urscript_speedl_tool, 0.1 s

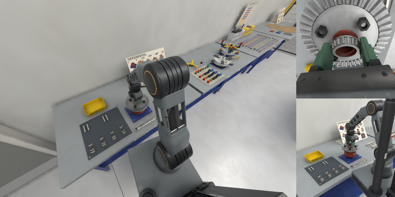R -82 560 454, 1 100 0, 56 -1 -83, 56. Base. Camera 1564, 0 77 63, 100 0 0

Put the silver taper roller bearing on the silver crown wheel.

speedl(in_tool([0.000, 0.000, -0.031, 0.00, 0.00, 0.00]), a=5)
rq_move(126)
set_base([0.000, 0.000, 0.00])
